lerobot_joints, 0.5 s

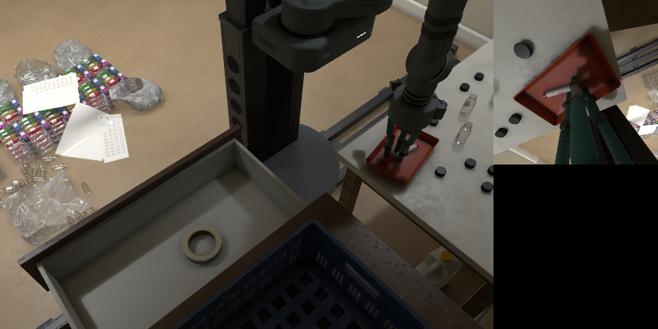R joints -57 81 43 132 -1 6 -43, 401 15 666, 0 0 -100, 27 -96 0, 25. Torso joints 626. Camera 724 -718 1551, -49 37 -79, 63 77 -3
{"j1.pos": -56.6, "j2.pos": 81.1, "j3.pos": 42.7, "j4.pos": 131.6, "j5.pos": -0.8, "j6.pos": 6.3, "j7.pos": -42.7, "grip.pos": 19, "t1.pos": 625.6}

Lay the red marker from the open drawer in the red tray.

{"j1.pos": -54.3, "j2.pos": 79.0, "j3.pos": 31.4, "j4.pos": 134.3, "j5.pos": -3.7, "j6.pos": 16.2, "j7.pos": -44.9, "grip.pos": 61, "t1.pos": 625.7}
